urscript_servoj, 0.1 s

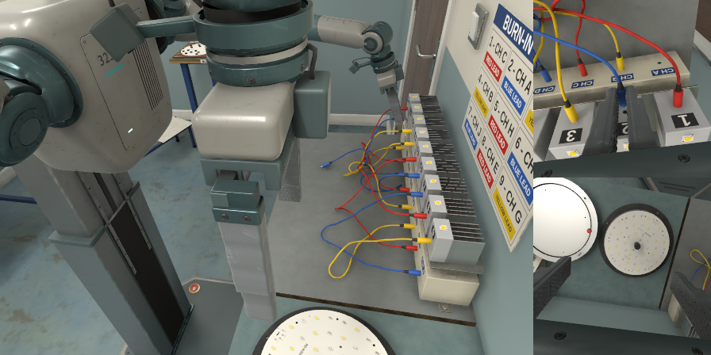R joints -22 132 31 121 -55 73 -135, 463 -330 474, 0 0 -100, 0 100 0, 128. L joints 54 62 -61 92 65 -69 26, 672 484 159, 35 -1 -94, 3 100 0, 11. Torso joints 831. Base. Camera 522 -537 720, -22 75 -62, 97 21 -9
servoj([-0.3873, 2.3101, 0.5441, 2.1110, -0.9557, 1.2706, -2.3514]) # right
rq_move(0) # right
servoj([0.9470, 1.0851, -1.0607, 1.6045, 1.1380, -1.1983, 0.4555]) # left
rq_move(234) # left
set_torso([0.831])
set_base([0.000, 0.000, 0.0000])

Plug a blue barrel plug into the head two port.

servoj([0.9619, 1.0629, -1.0588, 1.5635, 1.1541, -1.2058, 0.4201]) # left
rq_move(255) # left
set_base([0.000, 0.000, 0.0002])
